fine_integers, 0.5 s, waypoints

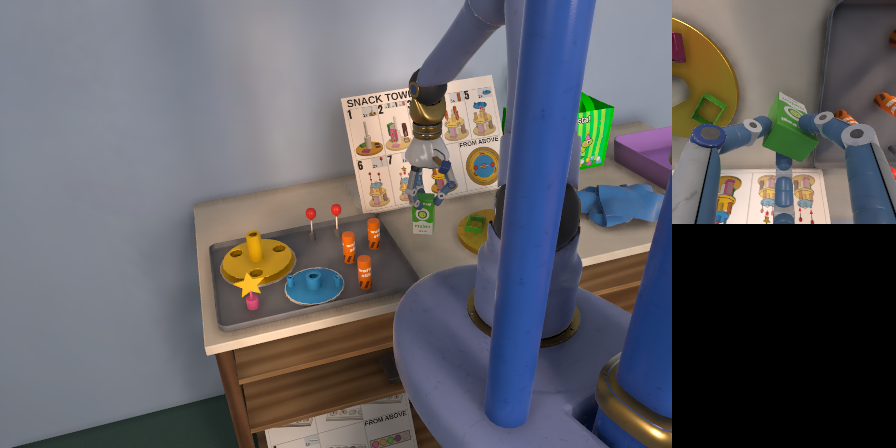R 462 -136 127, -1 0 -100, 72 70 0, 31, tips 0 -22 146, 22 12 146, -20 11 146. Base. Camera -363 517 711, 76 -39 -52, -50 -86 -7
46215,-13586,12708,-12162,-28893,-25,3107,0,-2236,14572,2208,1242,14608,-1982,1148,14618,0,0,0

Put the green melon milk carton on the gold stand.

45496,-20187,12811,-24149,-20042,23,1594,0,-1312,14254,817,619,14011,-674,467,14056,16,7,0
